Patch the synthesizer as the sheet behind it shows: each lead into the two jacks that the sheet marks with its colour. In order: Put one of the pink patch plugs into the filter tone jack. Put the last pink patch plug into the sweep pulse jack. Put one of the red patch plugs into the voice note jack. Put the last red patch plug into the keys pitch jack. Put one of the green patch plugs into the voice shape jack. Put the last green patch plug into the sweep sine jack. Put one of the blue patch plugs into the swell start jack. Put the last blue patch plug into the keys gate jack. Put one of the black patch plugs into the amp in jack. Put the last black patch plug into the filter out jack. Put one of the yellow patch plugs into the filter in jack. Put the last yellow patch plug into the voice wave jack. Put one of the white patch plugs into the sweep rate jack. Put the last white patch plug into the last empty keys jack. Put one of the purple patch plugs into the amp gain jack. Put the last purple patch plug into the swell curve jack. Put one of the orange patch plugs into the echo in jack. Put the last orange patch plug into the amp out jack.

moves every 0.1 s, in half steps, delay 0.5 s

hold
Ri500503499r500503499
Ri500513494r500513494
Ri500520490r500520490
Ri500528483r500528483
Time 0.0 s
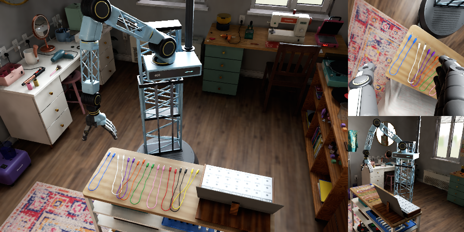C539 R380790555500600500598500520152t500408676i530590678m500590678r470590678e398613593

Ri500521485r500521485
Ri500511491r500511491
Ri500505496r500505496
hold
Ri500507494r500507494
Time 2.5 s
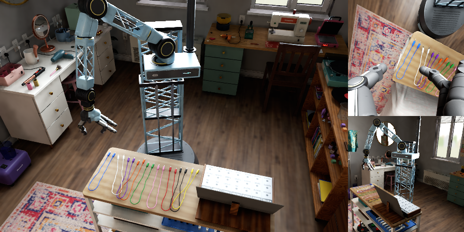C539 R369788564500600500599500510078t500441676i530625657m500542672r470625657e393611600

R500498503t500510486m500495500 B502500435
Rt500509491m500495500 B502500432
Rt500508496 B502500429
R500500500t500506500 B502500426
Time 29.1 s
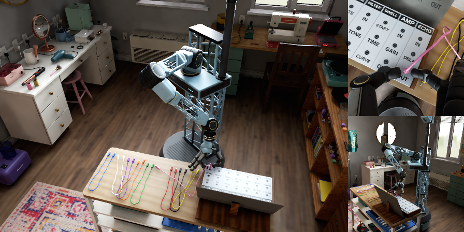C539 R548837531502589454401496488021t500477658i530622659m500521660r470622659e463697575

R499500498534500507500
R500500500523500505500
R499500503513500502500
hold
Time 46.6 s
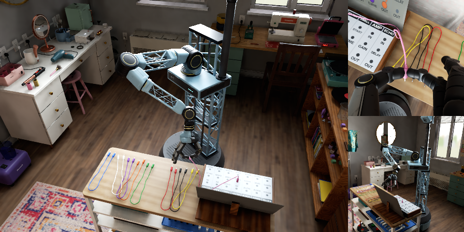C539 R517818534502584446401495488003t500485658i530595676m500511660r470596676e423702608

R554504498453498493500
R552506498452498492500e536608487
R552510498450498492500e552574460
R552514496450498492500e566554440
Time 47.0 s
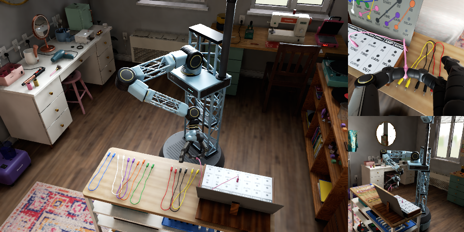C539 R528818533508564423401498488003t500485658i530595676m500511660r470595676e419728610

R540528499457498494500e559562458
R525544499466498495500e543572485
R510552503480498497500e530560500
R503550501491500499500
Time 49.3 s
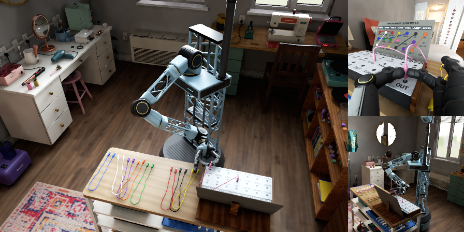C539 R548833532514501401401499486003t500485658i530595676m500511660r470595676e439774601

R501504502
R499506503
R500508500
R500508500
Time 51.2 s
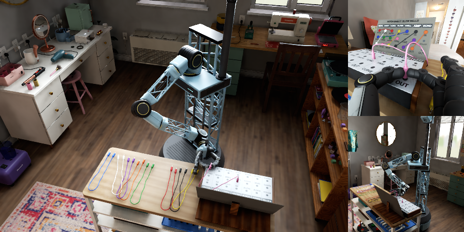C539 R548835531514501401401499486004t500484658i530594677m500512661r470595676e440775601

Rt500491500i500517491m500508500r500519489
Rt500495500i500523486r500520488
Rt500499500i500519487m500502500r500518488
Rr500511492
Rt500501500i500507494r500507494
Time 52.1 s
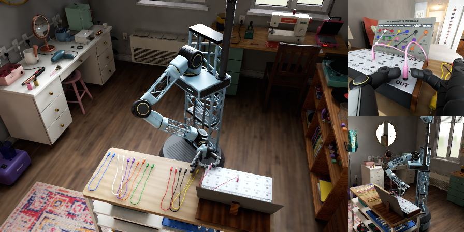C539 R548836531514501401401499486021t500476658i530619662m500521661r470620661e440775601

R501496497541502507500r500501499
R501496497545502507500
R501496497547502507500
R501498497547502507500i500502498
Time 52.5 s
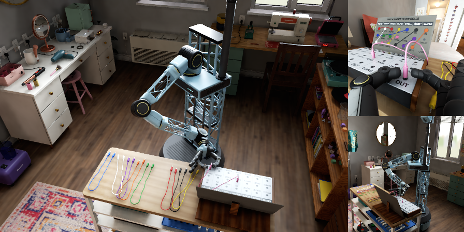C539 R548836531514506401401499486021t500477658i530624658m500521661r470623659e439774601

R499498498548500508500r500502498
R499498498546500509500
R501498497546502509500
R501498497546502509500
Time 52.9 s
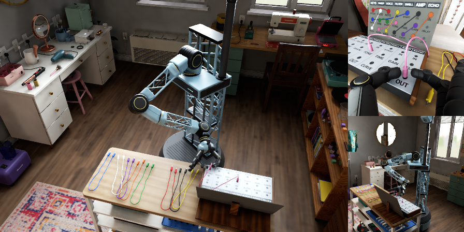C539 R548836531512535407401499487021t500477658i530623658m500521661r470623658e436763598

R501498497546502509500
R499496496545502507500e523430475
R499496496547500507500e524444479
R497498497548500508500
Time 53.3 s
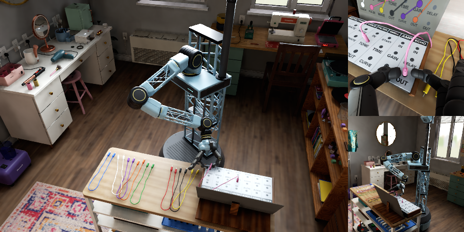C539 R548836531508564423401498487021t500477658i530623659m500521661r470623659e437747592

R499500496546500509500e539450471
R500498494546502509500
R499500496546502509500
R499500496543500508500e543492472
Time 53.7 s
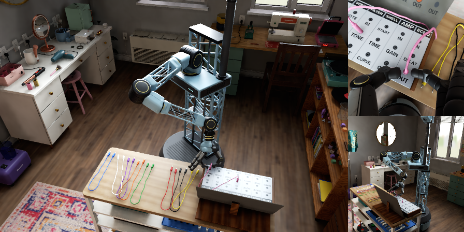C539 R548836531503585448401496488021t500477658i530623659m500521661r470623659e442730585

R501498497532500508500
R500498500520500503500
R499502503510500503500
hold
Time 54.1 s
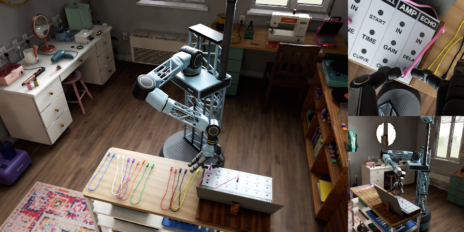C539 R548836531498598478401495487021t500477658i530623659m500521661r470623659e450720579

R500500500500500500500
hold
hold
hold
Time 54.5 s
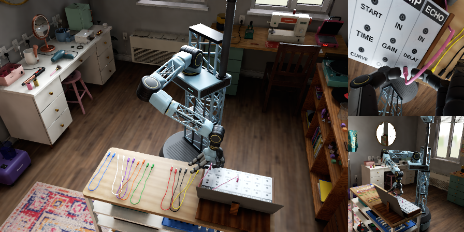C539 R548836531494600499401494486021t500477658i530623659m500521661r470623659e456719575

hold
hold
Ri500502498m500499499r500502498
Rt500504500m500495499
Rt500505500m500494500
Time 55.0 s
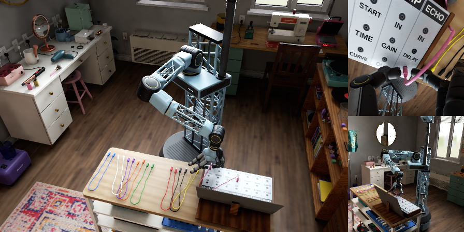C539 R548836531494600499401494486021t500477658i530623659m500521661r470623659e457719575

Rm500495500
Rt500504500m500495500
Rt500503500m500495500
Rt500499500m500499500
Rt500506495i500501499m500487492r500500499
Rt500514490i500497502m500477483r500497502
Rt500519487i500493505m500471478r500494505
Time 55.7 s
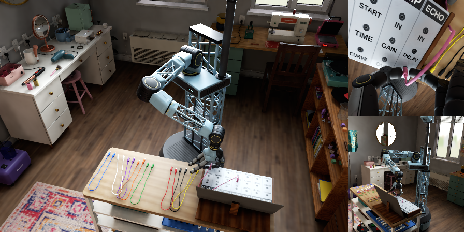C539 R548836531494600499401494486012t500481658i530622660m500516660r470622659e457719575

Rt500518489i500493506m500473480r500494505
R501494502t500519489i500495503m500471480r500495503
R500492500i500498502r500496503
R500488500i500497502r500496502
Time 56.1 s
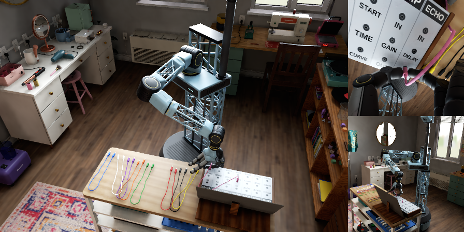C539 R548836531494600499401494486007t500482657i530621660m500512659r470620661e457719575

R500484500i500493504r500494503
R501480502i500494503r500496502
R501482502i500496502r500493504
R500468500i500495503r500493504e497488503
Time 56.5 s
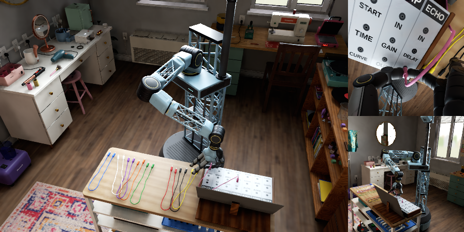C539 R548836531494600499401494486006t500483657i530610669m500512659r470611668e457719575

R498446501i500494503e491474510
R498426501500502500500e490456512
R500416500500508500500e495452510
R511418496500522500500i500497501r500498501
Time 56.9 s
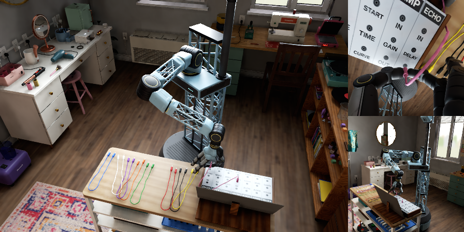C539 R549832531494600499401494486005t500484657i530603672m500512659r470604672e457716575

R530434494500540500500
R559456485500554500500
R587478475500562500500
R606494471499564498500e593512450
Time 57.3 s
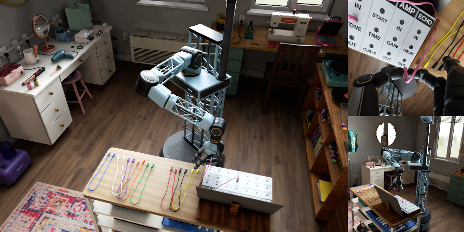C539 R548820531494600499401494487005t500484657i530598675m500512659r470599675e455711577

R614498470497566499500e598516452
R614498470497566499500
R616498469497566499500
R616498469496564501500
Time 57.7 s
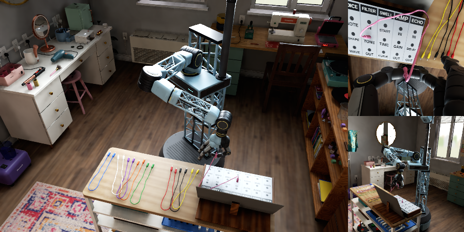C539 R560808528494600501403494525005t500484657i530595676m500512659r470597676e464703573

R619498470496564501500
R619498470496556501500
R613504470497542499500e607524483
R591516476497526499500t500520485i500499500r500499500
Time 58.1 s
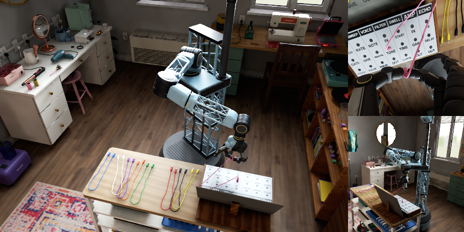C539 R581808522494600503423494563005t500484657i530595676m500512659r470597676e481705565

R562534482497512499500t500521483m500476484
R533556490t500520487m500478486r500499500
R513572495r500498500
R499576498m500477486
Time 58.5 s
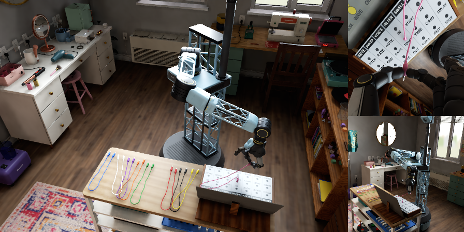C539 R609808514495600504460494592003t500482660i530595676m500508657r470597676e511709558

R497568499t500520487m500476485
R498552501t500520486m500475484
R498528501m500475483
R498508501t500517488i500492503m500479487r500493503
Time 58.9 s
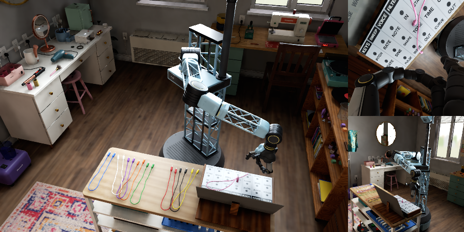C539 R618817512495600504466494594000t500486657i530594676m500504654r470596676e521714557

Rt500514491i500491503m500484491r500491503
R501498502t500511492i500494503m500488493r500493503
R501498508499496504500t500505494i500509497m500496497r500508497
R500496519497488510500t500494498i500522490m500511502r500520491
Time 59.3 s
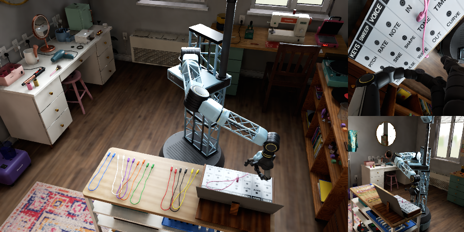C539 R618830511495600504465495594000t500487658i530594676m500504656r470594676e523722557

R501494538493472522500t500488500i500528485m500519504r500526486
R501494551487458534500t500488501i500527483m500519505r500528482
R501498561481448543500t500493501i500516489m500511503
R496506565478444544500i500509493r500511491
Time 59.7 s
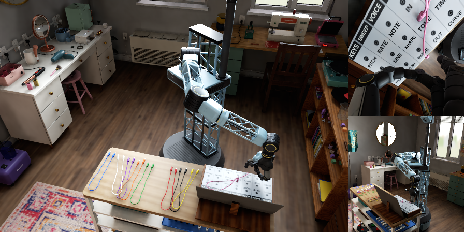C539 R618830512494600503464495593000t500486659i530589679m500504656r470589678e524723557

R488514562475444543500i500504496
R485522554471446542500t500501500m500499500
R484528550466446542500i500502498
R485530546465448538500i500505496r500501500e587500522
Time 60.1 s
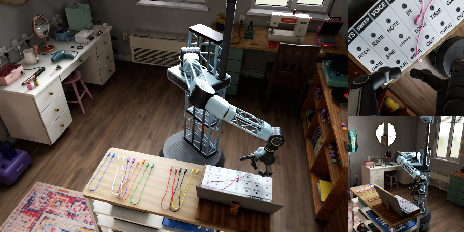C539 R618830520477597493445493583021t500476658i530619662m500521659r470618663e531718557

R485530535465452532500t500501500
R488528521469458526500i500502498
R493522511476472517500t500501500m500499500
R497514503486486509500
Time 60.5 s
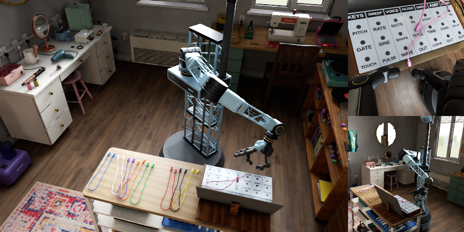C539 R614834532457579457417484553023t500476658i530621660m500522660r470624657e552708561

hold
R499502498
hold
hold
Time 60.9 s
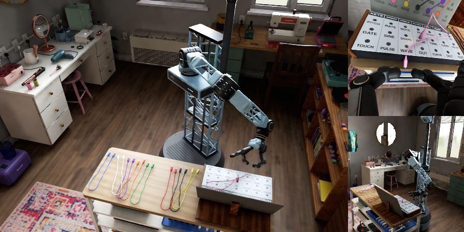C539 R612839536461561431408477531022t500476658i530625656m500522660r470625657e563710565

R495506493
R490512484498500501500
R482520474498498501500
R480526469497498499500
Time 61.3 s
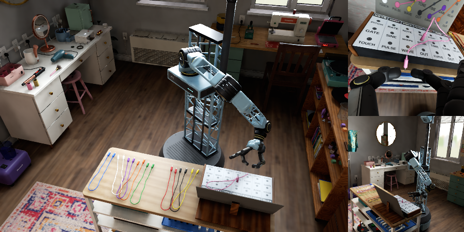C539 R612840536462557427407476529021t500477658i530625657m500521660r470625657e567712566

R480524469
R487518475
R493510486
R495506493
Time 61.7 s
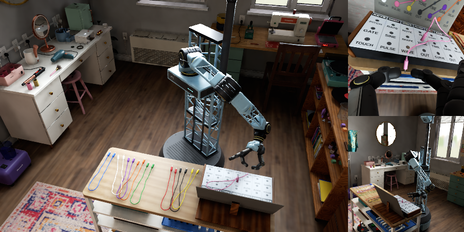C539 R611842534462556426407476529021t500477658i530625657m500521660r470625657e567713565

hold
hold
Rt500501500m500498500
Rt500505500m500495500
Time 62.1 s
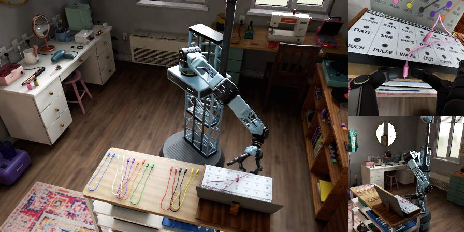C539 R607847528463556426407477529021t500477658i530625657m500521660r470625657e564716564

hold
Rt500505500m500495500
Rt500504500m500495500
Rt500504500m500495500
Rt500504500m500495500
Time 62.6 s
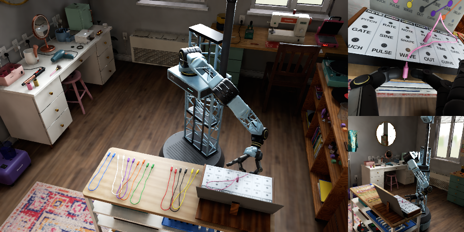C539 R607847527463556426407477529018t500478658i530625657m500519660r470625657e564716564

Rt500501499m500498500
Rt500502498i500498502m500496497r500499501
Ri500494505m500495497r500496503
R498498501t500503498m500494497r500495504
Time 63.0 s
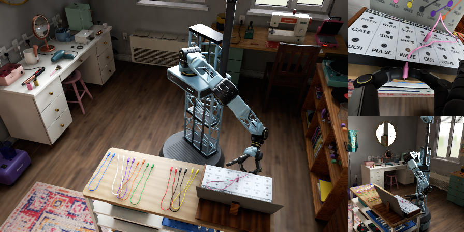C539 R607847527463556426407477529008t500482658i530625657m500514660r470625657e564716564

R499490503i500495504m500494497r500496504
R501480504t500504498i500493505m500493497r500492506
R503462509i500492506
R504448516t500505497i500492506m500492496r500493505
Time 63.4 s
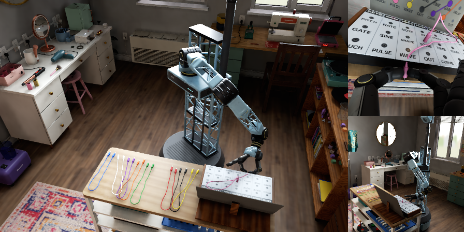C539 R607847527463556426407477529005t500484658i530623659m500512660r470623658e564716564

R502452512t500506497i500492505m500491495r500493505
R501470508m500490495r500492505
Rt500507496i500495503m500489494
Ri500495503r500495503
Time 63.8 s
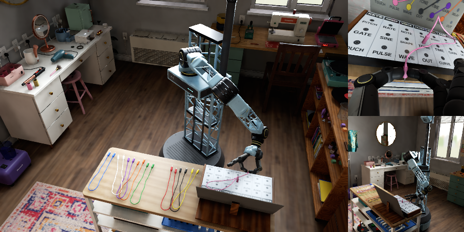C539 R607844528463556426407477529005t500484658i530616664m500512660r470616664e563715564

Rt500508496i500494503m500488493r500494503
Ri500494503m500487493r500494503
R499496503t500509495m500486492
R492488503500494500500i500501500r500501500
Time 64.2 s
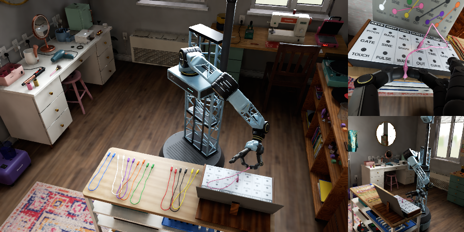C539 R608836530463556426407477529004t500484658i530607670m500511660r470607670e562707565

R484476504499484498500t500510495i500504498m500485491r500503498
R467462503498464494500t500510494i500505497m500484490r500504498
R451452507497446492500m500483490r500503498
R439458507499444492500t500511493m500482489
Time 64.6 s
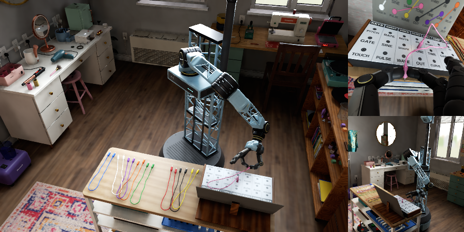C539 R607836530463556426407477529004t500484658i530600674m500511660r470600673e562707565

R434470506500450494500e417424506
R433478503500454494500t500512493m500481488e418436508
R430480502498456494500i500499501r500499501
R423484500492464490500t500513492i500498501m500480487
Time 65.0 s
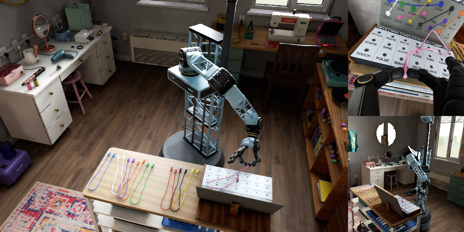C539 R603830530479556420403479511004t500484658i530604672m500511660r470604672e557700564

R422490500486470486500
R421492499484472485500i500498501m500479486r500498501
R408492499478478480500t500514491i500498501m500478485r500497501
R393492498469488473500e378572491
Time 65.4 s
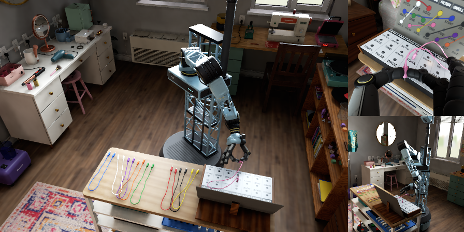C539 R591823531512555418404484475004t500484658i530605671m500511660r470605671e538683565

R389496497463494469500t500515491i500497502m500477484r500498501e382598491
R395500497460496465500e390614495
R415514501463496469500t500516490i500497502m500475483r500498502
R447534500470496475500
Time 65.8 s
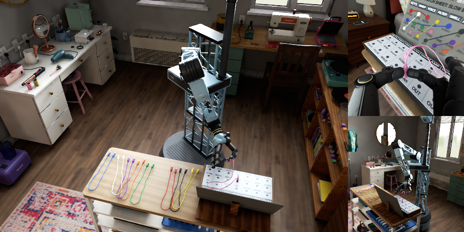C539 R574821531535545418411488456004t500484658i530603672m500511660r470603672e516682564

R478546499479498484500t500516489i500497501m500474482r500497502
R494550500488500491500
R498540501t500517488i500498501m500473480
R498524501
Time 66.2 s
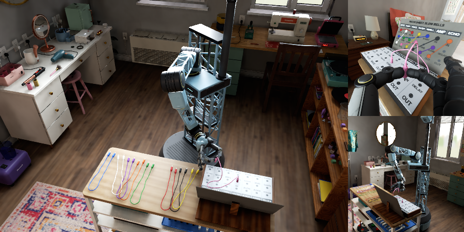C539 R551820531546512412412497453004t500484659i530600674m500511660r470601673e487704563

R500510500i500498501r500499500
R499504498
Rr500498500
hold
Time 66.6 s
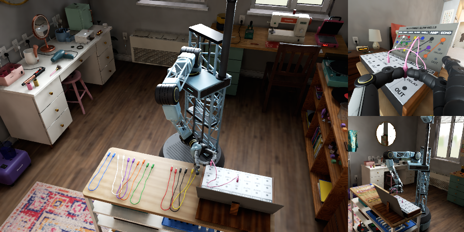C539 R548829531548499412412499452004t500484659i530597675m500511660r470598675e484722562

Rr500498501
R501500502
R499506503
R497510503502500499500e508504497
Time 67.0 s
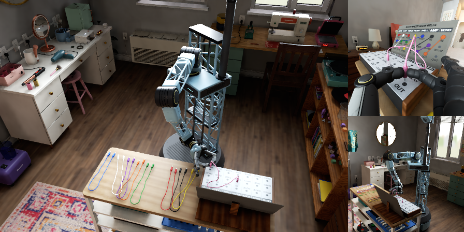C539 R548831531548499412412499452004t500484659i530595676m500511660r470596676e483724562

R495510504e504508499
R499508503
R499506498
R502506495
R504506494
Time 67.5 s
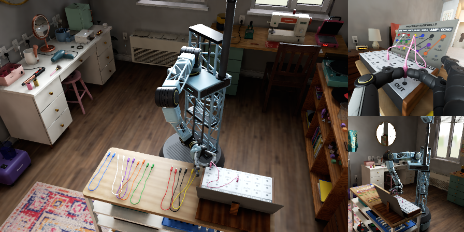C539 R548831531547499412412499453004t500484659i530595676m500511660r470595676e483724562

R503506497
hold
R500502500
R498504501
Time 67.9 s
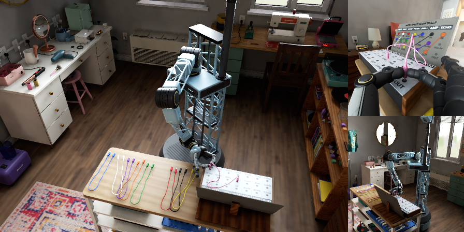C539 R548833531548500412412500452004t500484659i530595676m500511660r470595676e484726562

R498506501
R498508501
R500508500
R500508500
